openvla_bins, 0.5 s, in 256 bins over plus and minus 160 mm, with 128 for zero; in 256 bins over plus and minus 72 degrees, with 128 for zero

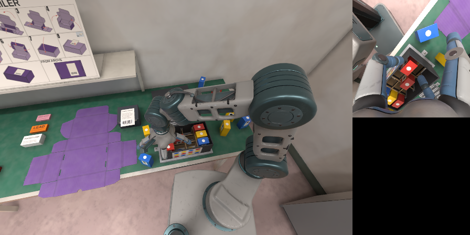R -54 125 645, -1 55 84, -11 -83 54, 56, tips 0 -38 157, 111 0 148, 0 37 157, -113 0 147. Base. Head 6 56. Camera 743, 0 -56 -83

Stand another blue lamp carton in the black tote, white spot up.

69 153 119 126 150 159 91 128 128 128 135 128 123 128 128 128 124 128 125 128 128 128 128 128
